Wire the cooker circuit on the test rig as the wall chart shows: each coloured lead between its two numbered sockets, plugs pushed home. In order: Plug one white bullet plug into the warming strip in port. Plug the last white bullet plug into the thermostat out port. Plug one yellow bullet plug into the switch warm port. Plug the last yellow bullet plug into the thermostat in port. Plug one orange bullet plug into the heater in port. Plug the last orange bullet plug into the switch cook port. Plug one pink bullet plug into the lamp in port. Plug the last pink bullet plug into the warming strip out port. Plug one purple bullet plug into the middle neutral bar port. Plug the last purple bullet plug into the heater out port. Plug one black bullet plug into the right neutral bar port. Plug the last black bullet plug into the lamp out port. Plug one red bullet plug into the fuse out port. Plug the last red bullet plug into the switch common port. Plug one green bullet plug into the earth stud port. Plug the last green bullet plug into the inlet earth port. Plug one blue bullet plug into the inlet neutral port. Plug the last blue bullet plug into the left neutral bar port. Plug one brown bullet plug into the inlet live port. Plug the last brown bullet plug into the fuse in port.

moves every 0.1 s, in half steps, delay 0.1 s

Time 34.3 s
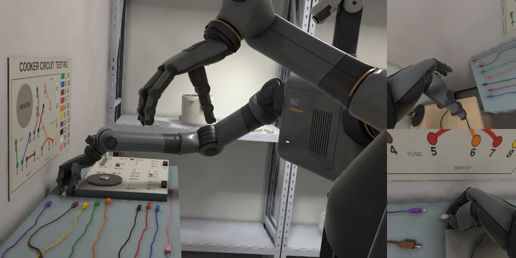C511 R408617561495585448407515533000t515537623i524557625m506544570r487540562e524572588 L498527420500600501594500535096t517513622i529394623m506393625r482393621e588523382

Rm500500497r500501497
hold
R500506502t505522491m500500497r500501498
R500482502
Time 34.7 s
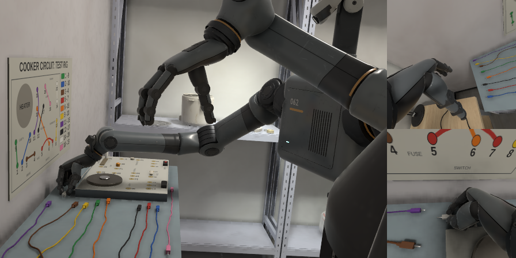C511 R408617561495585448407515533000t515538623i524557625m506544566r487541558e523572588 L498527420500600501594500535096t517513622i529394623m506393625r482393621e588523382

R500452502500500500500m500501498r500501499
R502422512t507518493i499480491
R510412529t507511497i499487495m500501498r500501499e503472538
R518412558t507510497i499488495
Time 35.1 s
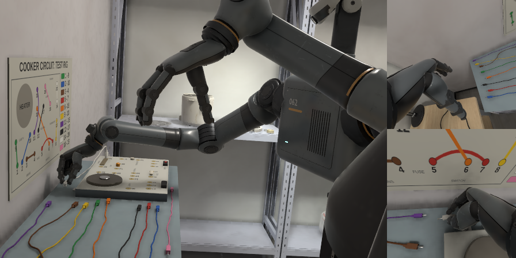C511 R408606563495585448407515534000t514538623i524557625m506545564r487542557e524570591 L498528421500600501594500535096t517513622i529394623m506393625r482393621e588523382

R524424586t506513496i499485494
R528442603500498500500t505516494i499483493
R531456613502496502500t505518493i499481491m500500501
R531468613511488509500t505516494i499483493
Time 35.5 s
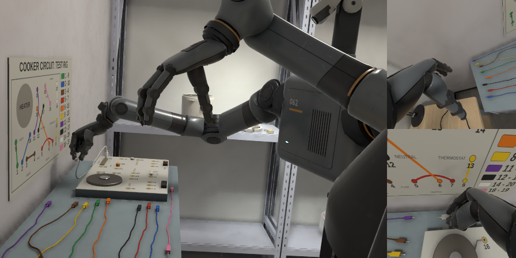C511 R413591582495585448407514533000t516537623i524557625m506545563r486543556e528564602 L498527421500600501594500535096t517513622i529394623m506393625r482393621e588523382

R531476609520482515500t504510497i499489496
R530482603529478518500t505511496i499488495
R530486599533476520500t505514495i499485494
R529490593535476519500t505516494i499483493
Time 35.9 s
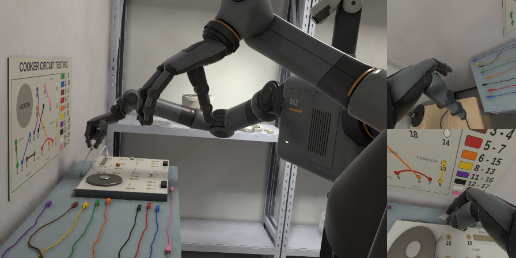C511 R419586606490592462402498521000t516537623i524557625m506545563r486543556e536559611 L498527421500600501594500535096t517513622i529394623m506393625r482393621e588523382

R529492591537476519500t505519493i498481492
R528494585539476519500t505521492i498479490
R527498583541478519500t506523491i498477489
R527502581543478518500
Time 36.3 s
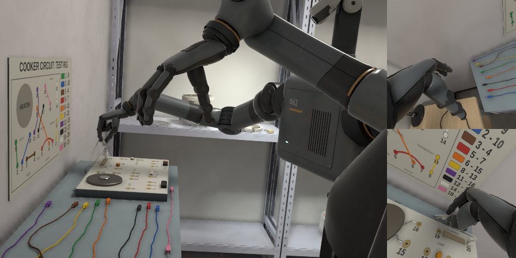C511 R425585627480597486402480500000t515537623i524556625m506545563r486543556e544557617 L498528421500600501594500535096t517513622i529394623m506393625r482393621e588523382

R527504579545480516500
R525508577547480516500t506520492i498479490
R524514575546482514500t507518493i499481491
R526524571548484512500t507516495i499484493
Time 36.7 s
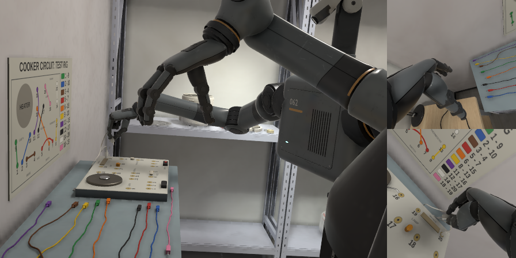C511 R429586643469594511406471480000t515537623i524557625m506545563r486543556e551556620 L498527421500600501594500535096t517513622i529394623m506393625r482393621e588523382

R523532565548486512500t506514495i499485494
R519544552544488508500t505511496i499488495
R514554541537490505500t505511497i499489496
R507552523523494503500
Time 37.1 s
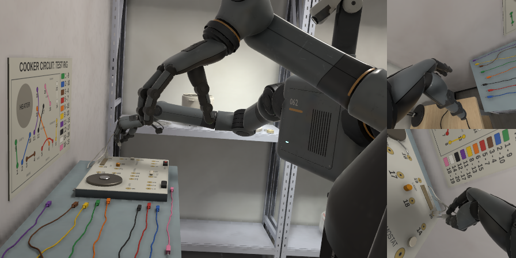C511 R434594659458582540413475458000t516536623i524557625m506545563r486543556e557558621 L498527421500600501594500535096t517513622i529394623m506393625r482393621e588523382

R503542510
R502524502
Rt503511496
R500500498
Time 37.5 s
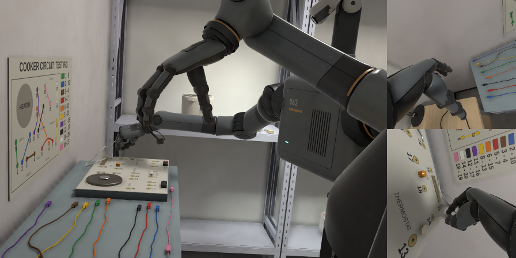C511 R435601662456578544414477455000t518536624i524557625m506545563r486543556e558561620 L498528421500600501594500535096t517513622i529394623m506393625r482393621e588523382

hold
R500500500
hold
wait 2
R502502500502500502500
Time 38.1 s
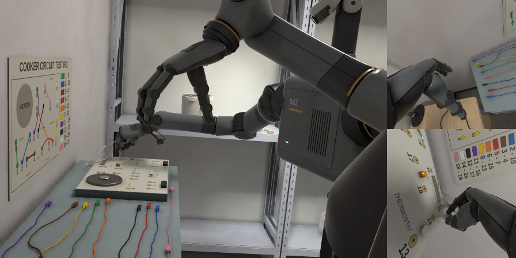C511 R434601661456578544413477456000t517536623i524557625m506545563r486543556e558561620 L498528421500600501594500535096t517513622i529394623m506393625r482393621e588523382

R502504502
R503506504
R503504504502500500500
R502506500
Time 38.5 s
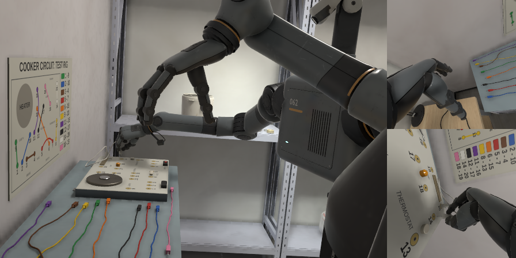C511 R435602662456578545414477455000t517536623i524557625m506545563r486543556e558562620 L498528421500600501594500535096t517513622i529394623m506393625r482393621e588523382

R502510500
R500512500
R500510500
hold
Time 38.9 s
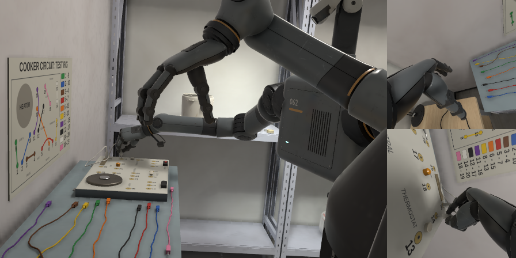C511 R435604662456577546414477455000t517536623i524557625m506545563r486543556e558562619 L498528421500600501594500535096t517513622i529394623m506393625r482393621e588523382

hold
hold
Rt502512496i499487495
Rt502511497i499489496
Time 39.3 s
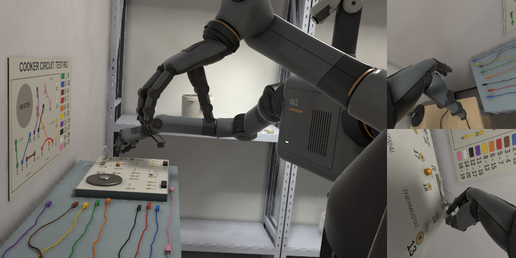C511 R435604662456577546414477455000t517536623i524557625m506545563r486543556e558562619 L498528421500600501594500535096t517513622i529394623m506393625r482393621e588523382

Rt503512496i499487495
Rt503511497i499488496
Rt503512496i499487495
Rt503510497i499489496
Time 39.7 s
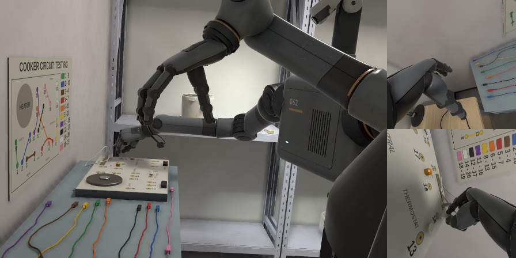C511 R435605662456577546414477455000t517537623i524557625m506545563r486543556e558562619 L498528421500600501594500535096t517513622i529394623m506393625r482393621e588523382

hold
hold
Rt503511496i499488495
hold
